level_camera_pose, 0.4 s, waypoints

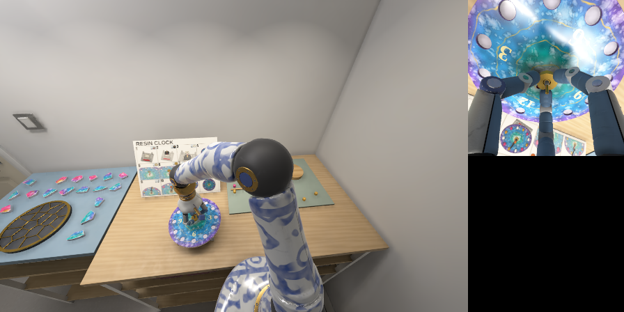R -167 617 346, 0 100 0, -99 0 -17, 21, tips 0 -18 145, 18 9 145, -15 9 145. Base. Camera 704, 0 64 77, 100 0 0
R458654336500600500401500483021t500500500i500500500m500500500 B500500500

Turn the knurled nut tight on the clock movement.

R458654336500600500422500563006t500511495i484493492m515492492
